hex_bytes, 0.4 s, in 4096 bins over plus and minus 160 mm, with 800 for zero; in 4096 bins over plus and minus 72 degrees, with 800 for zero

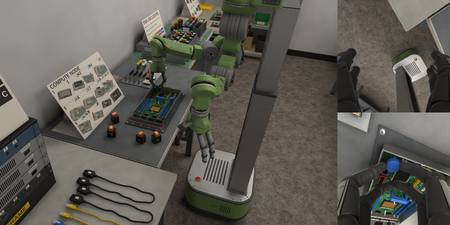R -34 805 1406, 2 98 -19, 100 0 8, 20, tips 18 -19 145, 18 17 145, -18 7 142, -18 -7 142. L 129 684 752, 0 100 0, -58 0 82, 126, tips 18 74 147, 18 -74 147, -18 -74 147, -18 74 147. Base. Camera 863, 2 58 82, 100 -4 0

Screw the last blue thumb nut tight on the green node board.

8017CD7FF84D80099EF677FA8477E28007A77DE8007B07DE8008507DC800800800800800800000800800800800800800800800800800800800800800800
